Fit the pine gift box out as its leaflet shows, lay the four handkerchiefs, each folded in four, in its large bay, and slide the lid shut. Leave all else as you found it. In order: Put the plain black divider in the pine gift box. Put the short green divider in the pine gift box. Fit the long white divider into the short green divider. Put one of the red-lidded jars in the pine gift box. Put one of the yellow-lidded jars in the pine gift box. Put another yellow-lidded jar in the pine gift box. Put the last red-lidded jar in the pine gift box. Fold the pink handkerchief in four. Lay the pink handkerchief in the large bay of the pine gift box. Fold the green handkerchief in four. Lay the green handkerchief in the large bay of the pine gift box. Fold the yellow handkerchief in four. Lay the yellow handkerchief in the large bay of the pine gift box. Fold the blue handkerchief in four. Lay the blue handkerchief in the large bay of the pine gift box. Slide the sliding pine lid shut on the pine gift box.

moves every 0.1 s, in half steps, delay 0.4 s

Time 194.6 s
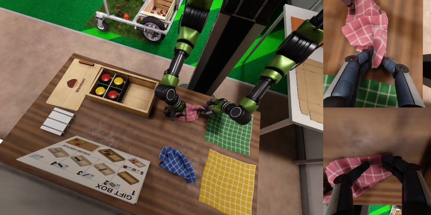C565 R532699327500600500402500521033t500475645i512524647m488524647e544600400 L576697335445582516527500596000t500505646i512493648m488495647e645600365

hold
hold
Rm500501500
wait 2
Rt500505500i500495500m500496500
hold
Rt500505500i500495500
Rt500505500i500495500m500496501
Rt500505500i500495500
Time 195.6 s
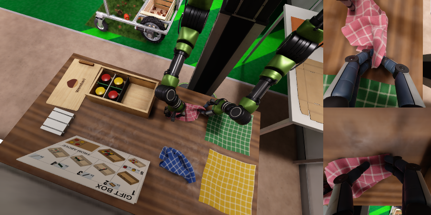C565 R532699327500600500402500521033t500475645i512524647m488524646e544600400 L576697335445582516527500596000t500505646i512493648m488495647e644600365

Rt500505500i500495500m500496501
Rt500505500i500495500m500495500
Rt500505500i500495500m500495500
R501502501500500500500t500505500i500495500m500495500
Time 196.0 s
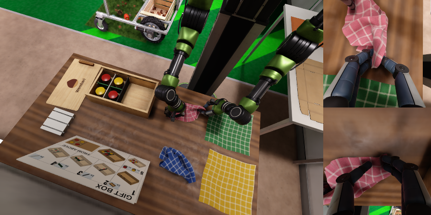C565 R532699327500600500402500520023t500480645i512519647m488521646e544600400 L576697335445582516527500596000t500505646i512493648m488495647e644600365

Rt500505500i500494500m500496500
Rt500505500i500494500m500496500
Rt500505500i500494500m500496501
Rt500506500i500494500m500496501
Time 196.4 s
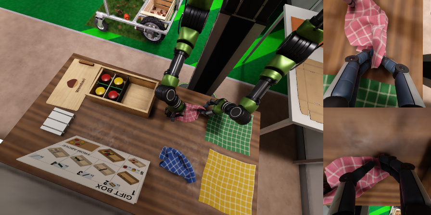C565 R532699327500600500402500520012t500486646i512513647m488516646e544600400 L576697335445582516527500596000t500505646i512493648m488495647e644600365

Rt500506499i500494499m500495500
Rt500506499i500494499m500494500
Rt500502499m500494500
Ri500497499
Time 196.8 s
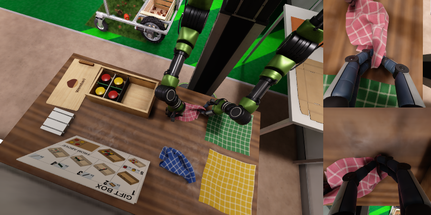C565 R532699327500600500402500520002t500491646i512507647m488513646e544600400 L576697335445582516527500596000t500505646i512493648m488495647e644600365

R501502504m500494500
Rm500494500
Rt500505498i500495498m500497499
R503502503t500510496i500491496m500495497
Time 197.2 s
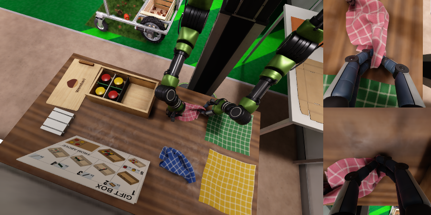C565 R532699327500600500402500520000t500493647i512506648m488508647e544600400 L576697335445582516527500596000t500505646i512493648m488495647e644600365

Rt500514494i500488495m500492495
Rt500514493m500491495
Rm500491496
hold
Rt500513494
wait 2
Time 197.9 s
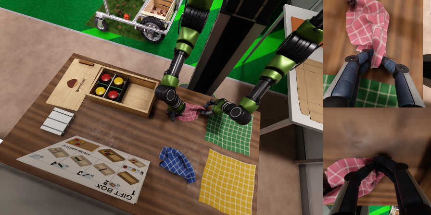C565 R532699327500600500402500520000t500493646i512505648m488505647e544600400 L576697335445582516527500596000t500505646i512493648m488495647e645600365

R501498504
R501494504
R503484506
R504474504
R506466506
R507460507
R507456507
R505454509
